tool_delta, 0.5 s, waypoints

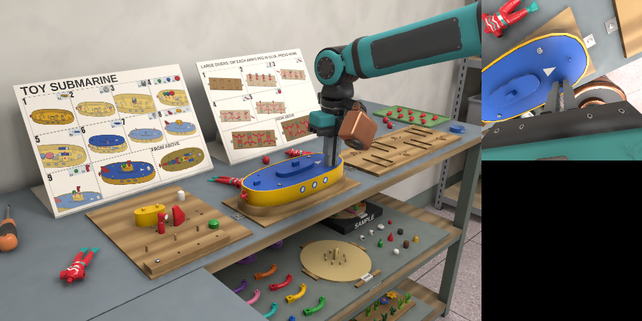R 213 391 961, 0 100 0, 92 0 39, 8. Base. Camera 460, 0 38 93, 100 1 0

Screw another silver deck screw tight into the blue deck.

R500500499500500626492 B500500500
